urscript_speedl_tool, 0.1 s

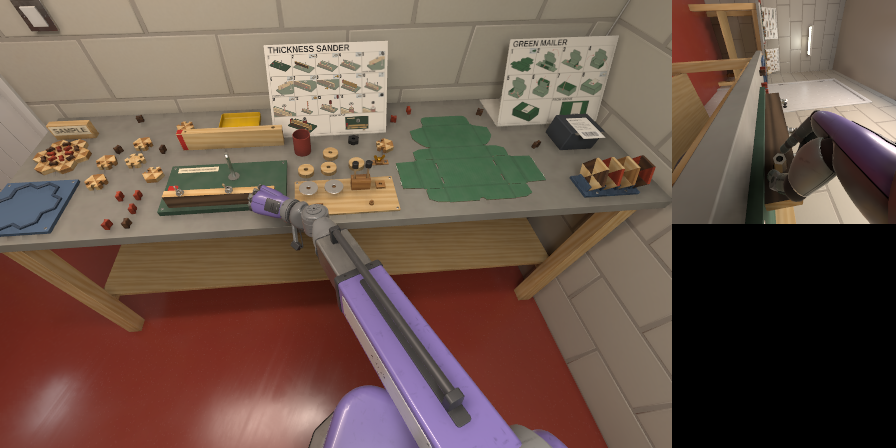R -221 684 601, -34 58 74, -90 -43 -8, 12, tips 15 26 122, 15 70 123, 7 36 87, -8 31 78, -18 32 70. Base. Camera 730, 0 80 60, 100 0 0

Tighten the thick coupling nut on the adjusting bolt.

speedl(in_tool([0.000, 0.000, 0.000, 0.00, 0.00, 0.00]), a=5)
rq_move(221)
set_thumb([0.000, 0.000, 0.000])
set_index([0.000, 0.000, 0.000])
set_middle([0.000, 0.000, 0.000])
set_ring([0.000, 0.000, 0.000])
set_little([0.000, 0.000, 0.000])
set_base([0.000, 0.000, 0.00])
